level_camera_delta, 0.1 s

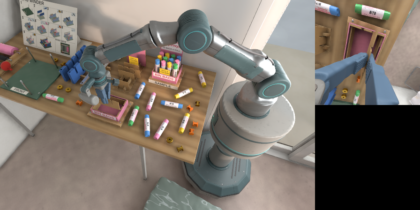R -233 718 554, 0 100 0, -34 0 -94, 2. Base. Camera 827, 2 80 59, 100 -2 0

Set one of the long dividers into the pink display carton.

R500506501500500500498
